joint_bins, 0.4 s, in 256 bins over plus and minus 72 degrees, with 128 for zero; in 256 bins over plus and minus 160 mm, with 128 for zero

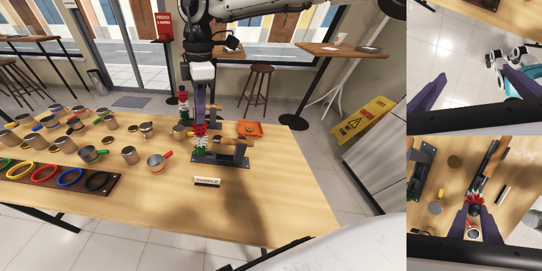R joints 134 21 -126 84 -48 81 144, 492 -132 1061, 1 0 -100, -99 13 -1, 26. L joints 21 141 12 102 -32 107 -163, 255 360 1240, 0 0 -100, 0 -100 0, 128. Torso joints 334. Base. Head -19 42. Camera 149 -27 1309, 70 -24 -67, -32 -95 0

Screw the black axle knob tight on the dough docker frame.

128 128 128 128 128 128 127 74 128 128 128 128 128 128 128 255 128 128 128 128 128 128
